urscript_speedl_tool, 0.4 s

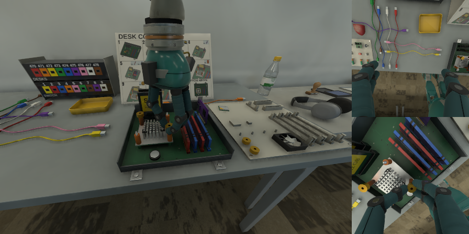R -17 157 214, 0 100 1, 81 0 -59, 7, tips 0 -13 145, 12 12 146, -12 12 147. L -425 -79 259, -1 100 0, 99 1 14, 126, tips 0 75 145, 12 -74 147, -12 -74 147. Base. Head -8 33. Camera 234, 0 54 84, 100 0 0

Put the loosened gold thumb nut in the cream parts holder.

speedl(in_tool([-0.001, 0.001, 0.000, 0.00, -0.01, -0.76]), a=5) # right
rq_move(255) # right
set_thumb([0.000, -0.003, 0.002]) # right
set_index([0.000, 0.000, 0.000]) # right
set_middle([0.000, 0.000, 0.000]) # right
speedl(in_tool([0.000, 0.000, 0.000, 0.00, 0.00, 0.00]), a=5) # left
rq_move(0) # left
set_thumb([0.000, 0.000, 0.000]) # left
set_index([0.000, 0.000, 0.000]) # left
set_middle([0.000, 0.000, 0.000]) # left
set_base([0.000, 0.000, 0.000])
set_head([0.00, 0.00])
